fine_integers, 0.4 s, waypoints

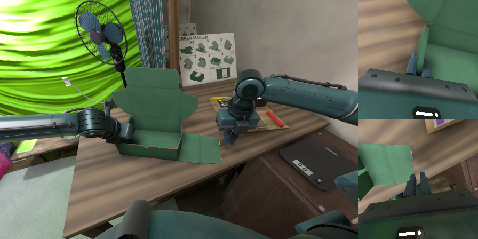R 365 -264 68, 0 0 -100, -19 -98 0, 12. L 523 84 31, 54 -21 -81, -37 -93 -1, 9. Base. Head -14 41. Camera 109 -21 434, 73 -19 -66, -25 -97 0
36507,-26381,6831,31260,-3076,-52,1228,52253,8448,3097,28371,-5517,9140,910,0,0,0,-2510,7217

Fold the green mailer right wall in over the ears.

36984,-27605,2197,31000,-4675,-85,1228,52254,8466,2199,28345,-5556,9131,0,-3,10,0,-2504,7215
